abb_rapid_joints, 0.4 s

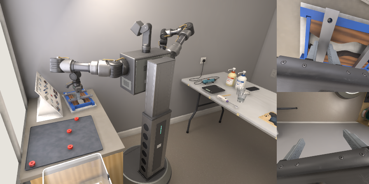R joints -11 122 9 121 -69 25 132, 365 -504 299, 0 0 -100, 0 100 0, 110. L joints 96 56 -114 109 -71 -3 47, 458 396 91, 0 0 -100, 99 -10 0, 27. Torso joints 759. Base. Camera -939 873 869, 69 -57 -45, -62 -78 4
T_ROB_R: MoveAbsJ [-11.0,122.2,8.8,121.4,-69.1,24.5,131.6], vmax, fine, tool0;
T_ROB_R: g_MoveTo 110.0;
T_ROB_L: MoveAbsJ [95.7,55.6,-114.1,109.3,-70.6,-3.2,46.5], vmax, fine, tool0;
T_ROB_L: g_MoveTo 27.4;
Set_torso [759.3];
Set_base [0.0,0.0,0.0];

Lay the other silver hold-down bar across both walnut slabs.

T_ROB_R: MoveAbsJ [-10.9,122.2,8.7,121.4,-69.1,24.5,131.6], vmax, fine, tool0;
T_ROB_L: MoveAbsJ [94.4,55.5,-114.3,108.7,-69.5,-4.0,46.1], vmax, fine, tool0;
T_ROB_L: g_MoveTo 0.4;
Set_base [0.1,0.0,0.0];
